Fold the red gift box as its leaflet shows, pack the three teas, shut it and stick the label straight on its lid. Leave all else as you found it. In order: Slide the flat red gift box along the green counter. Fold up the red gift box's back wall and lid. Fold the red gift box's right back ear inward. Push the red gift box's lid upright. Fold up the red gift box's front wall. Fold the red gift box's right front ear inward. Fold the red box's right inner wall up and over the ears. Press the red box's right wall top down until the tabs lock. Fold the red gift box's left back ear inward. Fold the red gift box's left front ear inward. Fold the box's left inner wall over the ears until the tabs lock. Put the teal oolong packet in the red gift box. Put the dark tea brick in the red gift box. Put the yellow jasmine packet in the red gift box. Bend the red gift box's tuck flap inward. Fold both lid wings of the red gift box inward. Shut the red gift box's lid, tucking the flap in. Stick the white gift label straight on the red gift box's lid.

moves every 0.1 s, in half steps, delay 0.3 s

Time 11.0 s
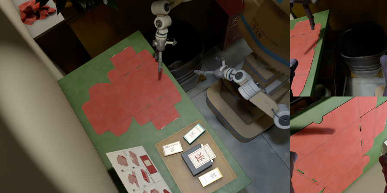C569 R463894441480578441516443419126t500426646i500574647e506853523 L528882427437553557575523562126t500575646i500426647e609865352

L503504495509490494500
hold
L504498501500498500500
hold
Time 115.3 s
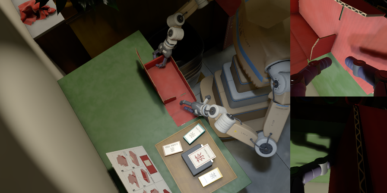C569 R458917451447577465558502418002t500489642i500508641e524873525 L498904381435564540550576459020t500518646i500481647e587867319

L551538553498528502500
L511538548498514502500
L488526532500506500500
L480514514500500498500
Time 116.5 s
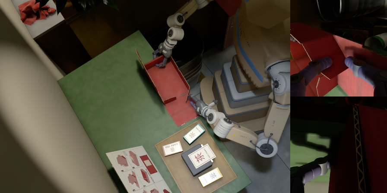C569 R458917451447577465557502418002t500489642i500508641e524873525 L503911391452563562527577443020t500518646i500482647e584869322

L503498570480512508500
R504520502 L517500556482510508500
L519500540488508504500
L512498518i500499500
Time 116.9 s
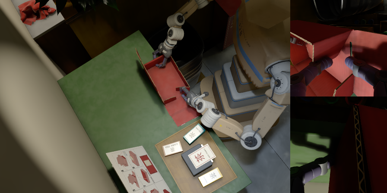C569 R458917451447577465557502418002t500489642i500508641e524873525 L494911403454568557524572435019t500518646i500483647e569871331

L498496492502500500500i500498500
L491496464508494498500
L499490434514490494500
L513484412518488492500
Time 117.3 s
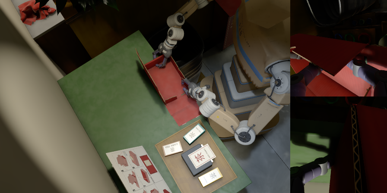C569 R458917451447577465558502418002t500489642i500508641e524873524 L497911412454571554518566428019t500518646i500483646e566872336

L526482398518488494500i500501500
L527482406518488494500
L517486444
L506494480
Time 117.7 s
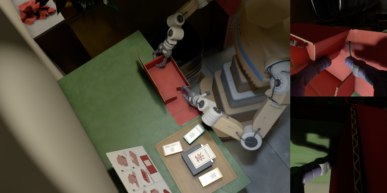C569 R458917451447577464558502418002t500489642i500508641e524873525 L497909399453568557525572435021t500518646i500481647e573869327

hold
hold
hold
hold
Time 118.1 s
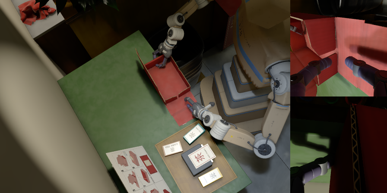C569 R458917451447577465558502418002t500489642i500508641e524873525 L501907386452564560530576443020t500518646i500482646e582865319

R502510502 L520502502518484488500t500511500i500489500
R502500502 L540504505538470477500
R502498500502496498500 L550504505544466475500
R502496500500494500500 L552506505544464475500
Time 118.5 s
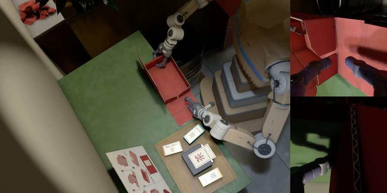C569 R458917451447577465558502418002t500489642i500508641e524873525 L501907386452564560532577444021t500519646i500482646e582865320

R502496502500492500500 L550506505544464475500
R502498502500490500500 L550506505546466475500
R502498502500490500500 L550506505546466475500
R502498502500490500500t500525487i500467478 L550506507544466473500e570498507
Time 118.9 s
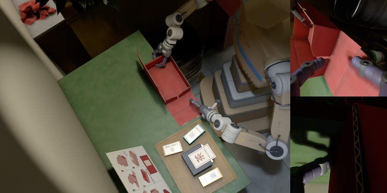C569 R458917450449578464560502420003t500488642i500508642e524872524 L511909386447553566558580483041t500529646i500471647e597868318

R502498502500492500500 L550506507544466473500e568498511
R502502502 L550506507544464475500e572500519
R502508502500498500500 L550506507544464475500
R502514502 L552508507544464475500
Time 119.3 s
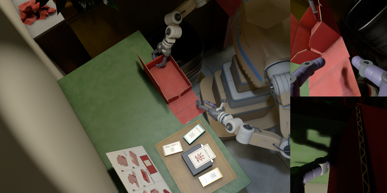C569 R458917450451578460566502425003t500489642i500508642e523871525 L521910387439542567572565525042t500529646i500471647e613868319

R502516502 L550508507544466475500
L542506507540468477500
L528502504526480484500
hold
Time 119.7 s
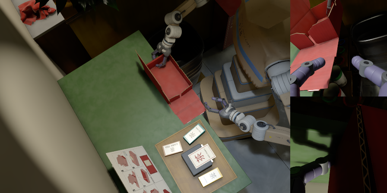C569 R458917450451577459566503425003t500489643i500508642e523871526 L532911388429533562570536561042t500529646i500471647e629867324

hold
hold
hold
hold
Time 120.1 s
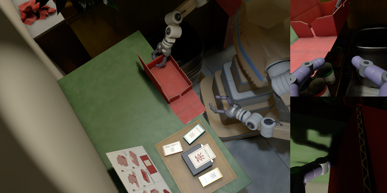C569 R458917450451577459566502425003t500489643i500509642e523871526 L537912388425530558565519574042t500529646i500471647e637867328

R502520502 L496536502
R502524502 L494572500500498500500
L492576498
L490562496
L478536492
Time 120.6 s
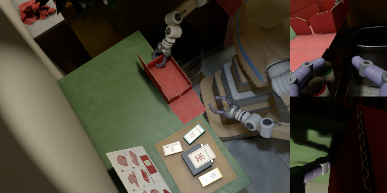C569 R458917450451577459566502425003t500489642i500509642e523871526 L536918389425530558565519574042t500529646i500471647e636868330

L464512485
L460498481
L464494483
L476482488
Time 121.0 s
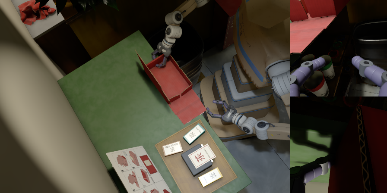C569 R458917450451577459566503425003t500489642i500509642e523871526 L533928387424529558564519574042t500529646i500471647e632875334

L490466496
L496448502
L496436504500502498500
L494432506506508494500
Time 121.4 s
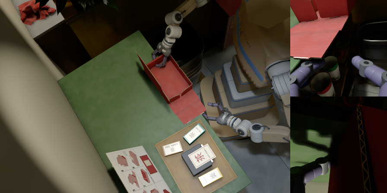C569 R458917450451577459566503425002t500489642i500509642e523871526 L526926384424530558564519574041t500529646i500471646e627877333

L492436510514516492500
L488434514518522488500
L486438516520524486500
L482442516522526486500
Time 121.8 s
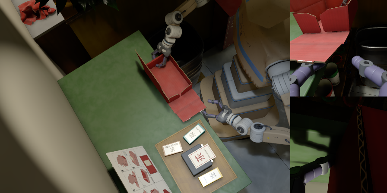C569 R458917450451577459566502425002t500489642i500508642e523871526 L526913385428531562568514572041t500529646i500471646e627872328

L476448518522526484500
L468452520522526484500
L464456521522526484500
L462460523522528484500i500499501
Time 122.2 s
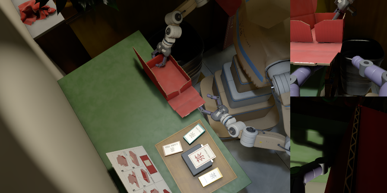C569 R458917451451577459566502425003t500489643i500508641e523871526 L523900388443526578580497560042t500529646i500471646e617868320

L462464525522526486500
L456472529522526486500
L454482531520526486500
L452486531520526486500
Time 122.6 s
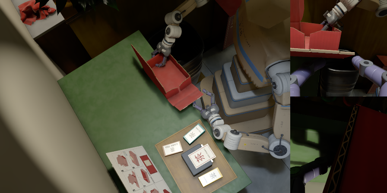C569 R458917451451577459566502425003t500488643i500507641e523871526 L517893392460519590588480544041t500529646i500472646e599870320

L454488531518526488500i500496500
L464492523508522498500
L476498514496518512500
L484504508490516524500i500496501
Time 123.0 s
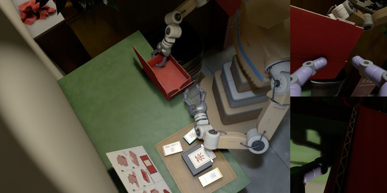C569 R458917450451577459566502425003t500488643i500507641e523871526 L506887399482504598591463518040t500529646i500473647e576869325

L488506504486514530500i500496501
L492508502484512532500
L494506502484514532500i500496501
L492506502484514532500
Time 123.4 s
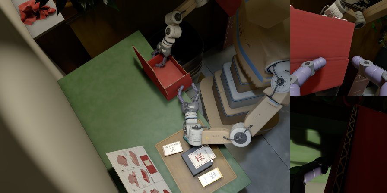C569 R458917450451577459566502425003t500488643i500508641e523871526 L502888401495506600596473506041t500529646i500472646e558860331

L492506502482512532500
L492506502482514532500
L492506502484514530500
L492506504484514530500
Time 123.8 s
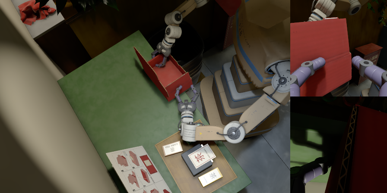C569 R458917450451577459566502425003t500488643i500508641e523871526 L500890401502517598600497498042t500529646i500471647e551852333

L494508504484514532500i500493501
L492506506484514532500i500491501
L492506508484512530500i500490502
L492508508484512530500i500488502
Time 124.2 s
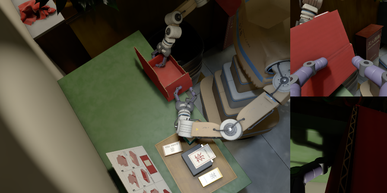C569 R458917450451577459566502425003t500488643i500508641e523871526 L499892400507530595597519487038t500529646i500475646e547846334

L492508508484514530500i500485503
L492508510484514530500i500483504
L492508510484514530500i500481504
L492510510484514532500i500479504
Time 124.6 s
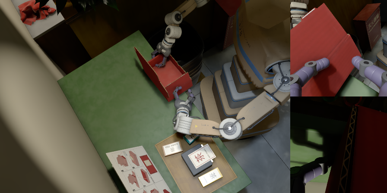C569 R457917450451577459566503425003t500488643i500507641e523871526 L497894400507543590589538475034t500529646i500478644e546842333

L490510510484514532500i500477505
L488512510484514530500i500475505
L484514510484514530500i500473505
L482516512482514530500i500470505
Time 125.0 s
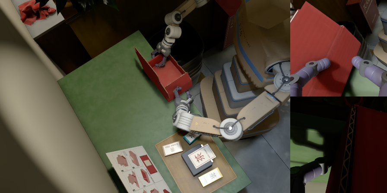C569 R457917451451577460566503425002t500488643i500507641e523871526 L496896399505554584575554461033t500529646i500480644e546838332

L482516514482514532500i500468504
L482516514484514530500i500467504
R512522494500496496500 L482516514484514530500i500464504e494492506
L482516516484514532500i500463504e492492504
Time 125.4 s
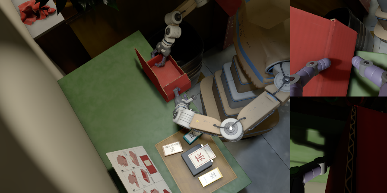C569 R457917451450577460565503425003t500487643i500506641e523871526 L493899398499564577556563447032t500529646i500480644e546836331

Rt500528484i500471480 L482516516484512530500i500461503e496494504
R516522490 L486510518490508518500i500460503
Li500459503
Li500458502
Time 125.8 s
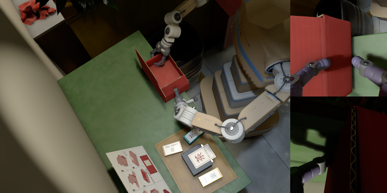C569 R456917452450577461565504424003t500485644i500504640e523871526 L490902396491572569535567435033t500529646i500480644e546834330

Li500457502
L494502522498500500500i500456501
Li500456501
Li500456501
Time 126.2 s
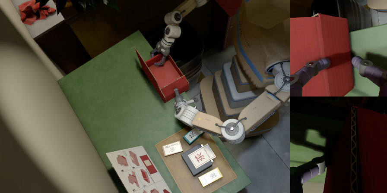C569 R456917452450577461565504424003t500484643i500503640e523871526 L489903396489573568530567433034t500529646i500479644e547833329

hold
Li500457500
hold
Li500457500
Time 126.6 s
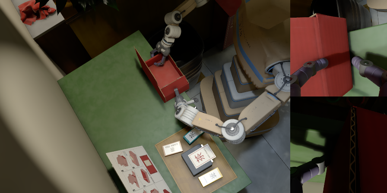C569 R456917452450577461565504424003t500483643i500503640e523871526 L489903395489573567530567432037t500529646i500476645e547833329

hold
hold
hold
Li500459501
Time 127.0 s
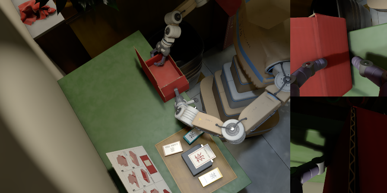C569 R456917452450577461565504424003t500483643i500503640e523871526 L489902395488573568530567432039t500529646i500474644e547833329

hold
hold
L500502514i500460501
L508500500
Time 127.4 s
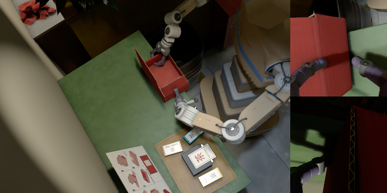C569 R456917452450577461565504424003t500483643i500503640e523871526 L489902395488573568530568432039t500529646i500474644e547833329

L514494494
L516484494i500471499
L516474492i500481499
L514468492i500493500
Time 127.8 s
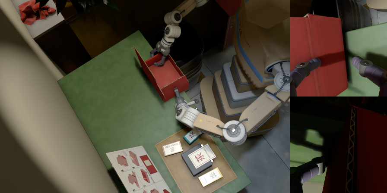C569 R456917452450577461565503424003t500484643i500503640e523871526 L491902393488573568530568432053t500529646i500460647e548833327

L510472492i500506501
L508482496i500516502
Li500519501
Li500519500
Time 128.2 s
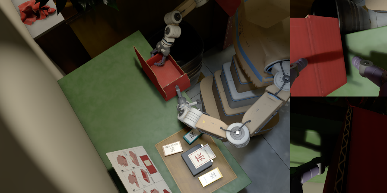C569 R457918452450577460566503425003t500484643i500503640e523871526 L493897391488573567530567432071t500529646i500442647e551831323

Li500516499
Li500513498
Li500509498
hold
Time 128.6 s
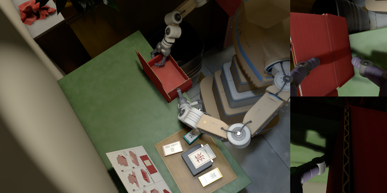C569 R457918451450577460566503425003t500484643i500503640e523871526 L494896391489573567530567432049t500529646i500464648e552830323

hold
R510524496 L498488510
R510528496 L494478522i500499500
R510530496 L490478528i500498500
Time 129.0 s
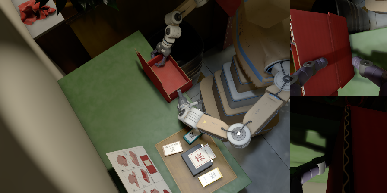C569 R457918451450577460566503425003t500484643i500503640e523871526 L494896391489573567530567432038t500529646i500475646e552830323

L486488528i500496500
L484496528i500496501
L484500528i500495501
L484504526i500495501
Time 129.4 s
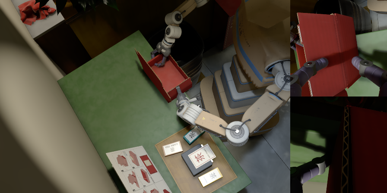C569 R457918451450577460566503425003t500484643i500503640e523871526 L492892394489573567530567432037t500529646i500476646e550828325

L484506526i500494501
L488504518i500493501
L496502510i500493502
Li500493502
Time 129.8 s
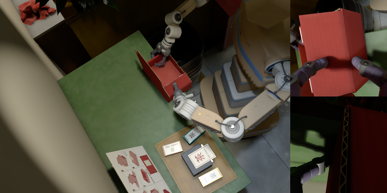C569 R457918451450577460566503425002t500484643i500503640e523871526 L488893401489573567530567432038t500529646i500475646e546829329

L500500502
hold
hold
hold
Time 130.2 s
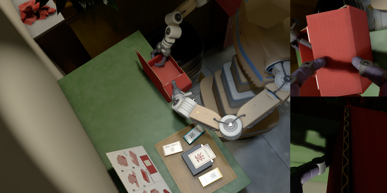C569 R457918451450577460566504425002t500484643i500503640e523871526 L487893402489573567530567432042t500529646i500471647e544829332

L506514502
L510528502
L510534498500498500500
L508536496500496500500i500501500
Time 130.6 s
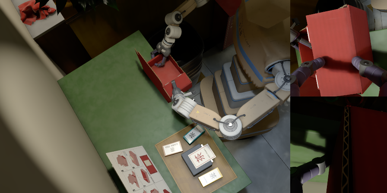C569 R457918451450577460566504425002t500484643i500503640e523871526 L487894402489573567530567432043t500529646i500470647e544829332

L506528494500496500500t500494499i500511498
L504520496500496500500t500486496i500525493
L502512498t500477492i500538486
L502506498t500507501i500500501
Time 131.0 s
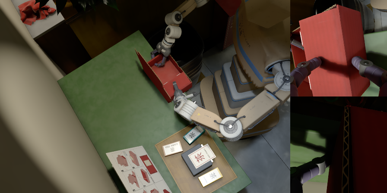C569 R457918451450577460566504425002t500484643i500503640e523871526 L489901402487573567531567433049t500529646i500464648e545834331

Lt500514504i500490504
Lt500517504i500484505
Lt500506501i500489502
Lt500499500i500493501
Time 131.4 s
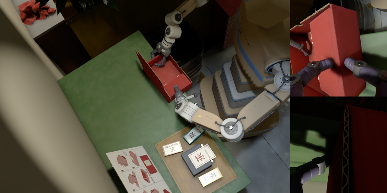C569 R457918451450577460566504425002t500484643i500503640e523871526 L489903402486573567532568433024t500521644i500481644e546836330

hold
Li500499500
Li500501500
Li500503500
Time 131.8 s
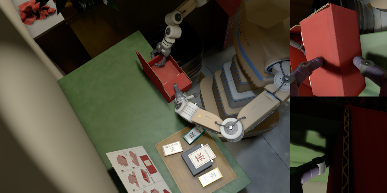C569 R457918451450577460566504425002t500484643i500503640e523871526 L489903402487573567532567433048t500531646i500466648e546836330

L500500502492498500500i500504500
L500502504482494500500i500505499
L500502506476490500500i500505499
L498504506476490500500i500506499
